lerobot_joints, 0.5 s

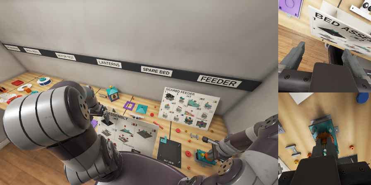R joints 35 17 29 117 -1 17 62, 298 -360 892, -1 0 -100, -99 12 1, 13. L joints 42 -10 10 131 0 49 -30, 235 348 1072, 1 1 -100, 21 -98 -1, 94. Torso joints 705. Base. Camera 20 24 1585, 69 22 -69, 30 -95 0
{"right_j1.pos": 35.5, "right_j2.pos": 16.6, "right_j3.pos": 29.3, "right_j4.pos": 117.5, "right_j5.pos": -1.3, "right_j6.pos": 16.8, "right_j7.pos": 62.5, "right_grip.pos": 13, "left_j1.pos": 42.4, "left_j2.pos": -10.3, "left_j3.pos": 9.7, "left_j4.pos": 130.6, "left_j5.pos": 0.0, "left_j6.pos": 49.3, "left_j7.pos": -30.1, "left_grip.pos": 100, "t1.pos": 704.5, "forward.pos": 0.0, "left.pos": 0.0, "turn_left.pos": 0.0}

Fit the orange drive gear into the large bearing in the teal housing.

{"right_j1.pos": 35.5, "right_j2.pos": 17.7, "right_j3.pos": 30.1, "right_j4.pos": 117.0, "right_j5.pos": -1.4, "right_j6.pos": 15.3, "right_j7.pos": 62.6, "right_grip.pos": 0, "left_j1.pos": 42.4, "left_j2.pos": -10.3, "left_j3.pos": 9.7, "left_j4.pos": 130.6, "left_j5.pos": 0.0, "left_j6.pos": 49.3, "left_j7.pos": -30.1, "left_grip.pos": 100, "t1.pos": 704.6, "forward.pos": -0.1, "left.pos": 0.0, "turn_left.pos": 0.0}
